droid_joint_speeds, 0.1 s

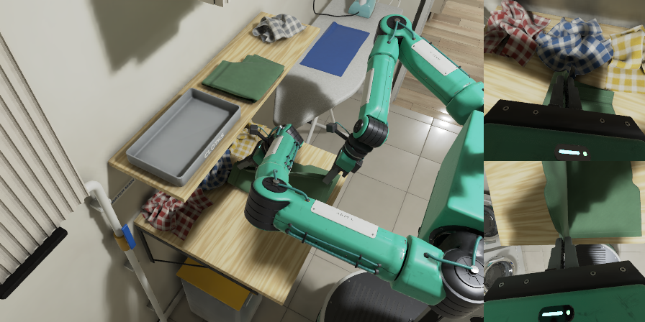R joints 100 33 -105 138 -116 67 -71, 420 -38 155, 33 28 -90, 8 -96 -27, 3. L joints 93 5 -114 84 51 -79 96, 705 -6 87, 65 26 -71, 16 -97 -20, 5. Torso joints 670. Base. Camera 285 716 1110, 32 -55 -77, -87 -50 -1

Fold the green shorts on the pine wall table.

[-0.10, 0.46, -0.10, 0.14, -0.17, -0.23, -0.28, 0.99, -0.07, -0.23, 0.01, -0.27, 0.06, -0.16, -0.02, 0.98, 0.000, 0.000, 0.000, 0.00]
